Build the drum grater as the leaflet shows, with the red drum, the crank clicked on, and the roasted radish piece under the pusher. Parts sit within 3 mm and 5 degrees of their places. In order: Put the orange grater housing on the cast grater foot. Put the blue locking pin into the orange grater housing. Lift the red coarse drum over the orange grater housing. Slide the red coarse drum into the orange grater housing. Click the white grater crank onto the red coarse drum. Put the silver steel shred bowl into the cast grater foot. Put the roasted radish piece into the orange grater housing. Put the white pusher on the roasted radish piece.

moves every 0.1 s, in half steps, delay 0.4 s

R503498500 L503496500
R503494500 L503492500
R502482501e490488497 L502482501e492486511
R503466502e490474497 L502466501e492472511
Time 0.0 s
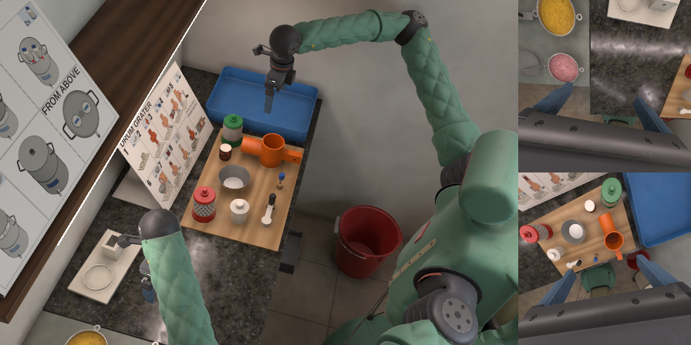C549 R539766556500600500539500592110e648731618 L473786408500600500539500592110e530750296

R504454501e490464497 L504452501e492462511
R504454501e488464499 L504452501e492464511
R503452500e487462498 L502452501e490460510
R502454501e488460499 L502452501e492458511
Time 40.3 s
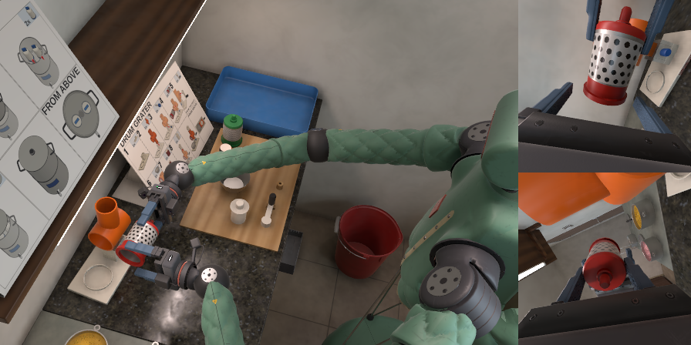C549 R455792444468500405516599494068e584808554 L449792425406514532513599496110e545783289

hold
L503496502499500502460
L502496501499500502460
L503496500500500500462
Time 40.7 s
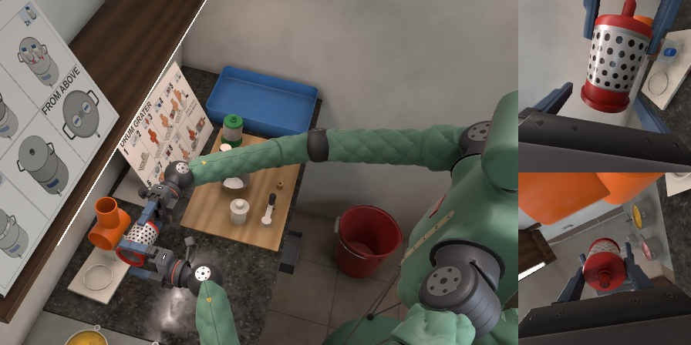C549 R455792444468500405516599494068e584808554 L446792426406514532513599496110e544784291

hold
hold
hold
R503496502500500500527
hold
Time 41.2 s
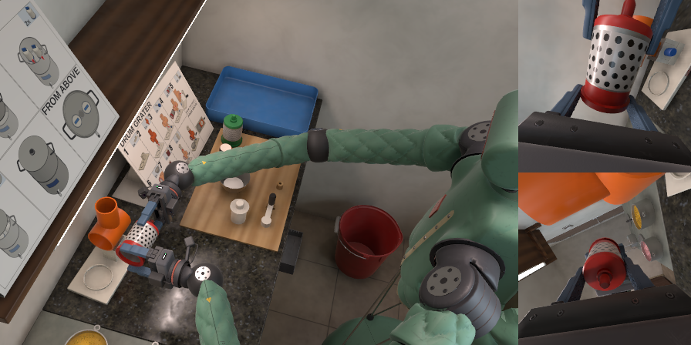C549 R455792444468500405516599494068e584808554 L446792426406513532513599495077e544784291

hold
hold
hold
hold
R505496506
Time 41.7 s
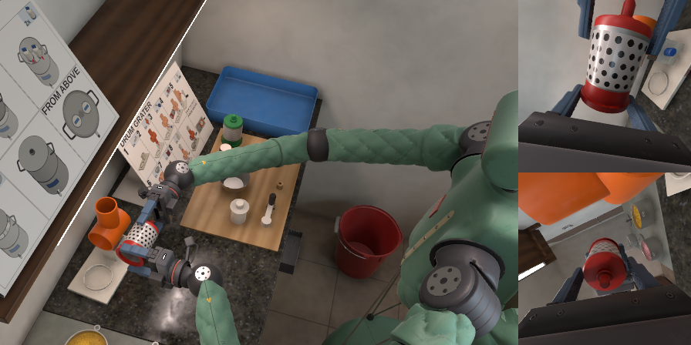C549 R455792444468500405516598495089e584808555 L446792426406514532513599495077e544784291

R509496519
R517498539
R524498559
R529498567504502498500
R531498564512506494500
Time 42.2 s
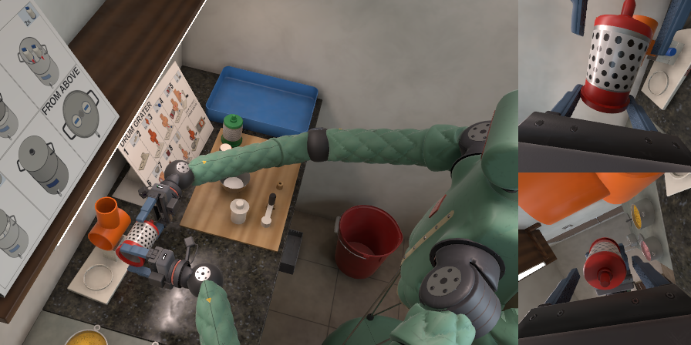C549 R455792446468500405516599495095e585808556 L446792426406514532513599495077e544784291

R530500548519512491500 L496496499
R529502535525514489500 L483496493
R529504525529516486500e502394577 L463496483
R528504522532518486500e495374573 L441498473
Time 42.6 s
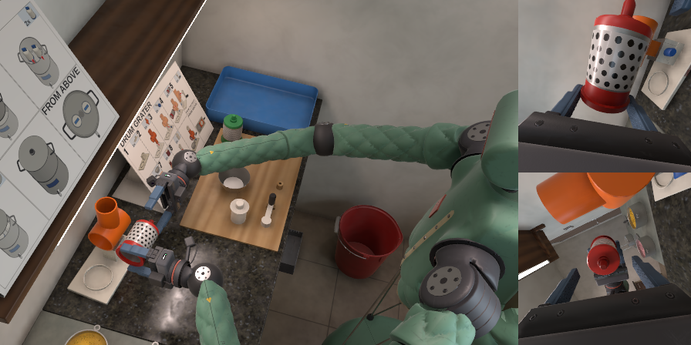C549 R460793457467503406518598496095e590808562 L446792426406514532513599495077e544784291

R528506522532518486500e492366560 L425502467
R528504522530518485500e486364544 L421508463
R528504522530518485500e488384528 L421520466498500499500
R529504521530518485500e487396515 L425534471
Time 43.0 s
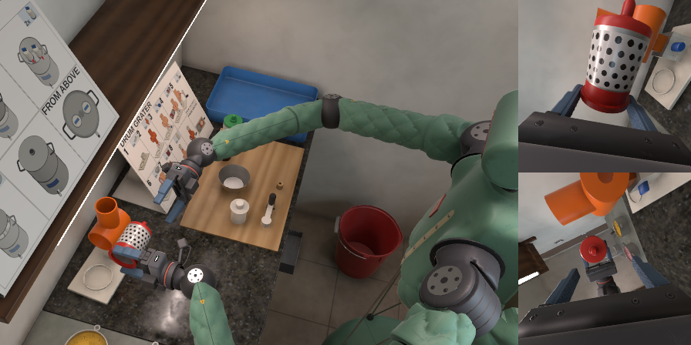C549 R465794464457523413527596512095e594792580 L440792424406513532513599495077e544783291

R529504518530518485500e484398506 L436546479
R528502520533520484500e481406496 L446556489e486532534
R528504520532520486500e483428490 L463552501e486532537
R529502521530522485500 L481538513
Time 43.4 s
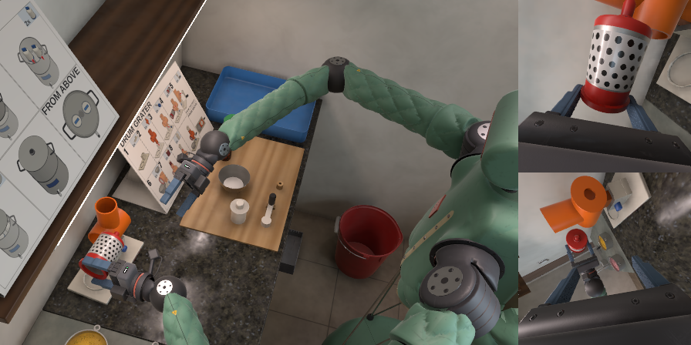C549 R471796468450546426539588528095e593763592 L423796416406514532513599495077e542782291

R531502522529522486500 L498524528
R529502518528518488500 L509506533
R526502516525516489500 L511498533
R518498513519512491500 L510494524
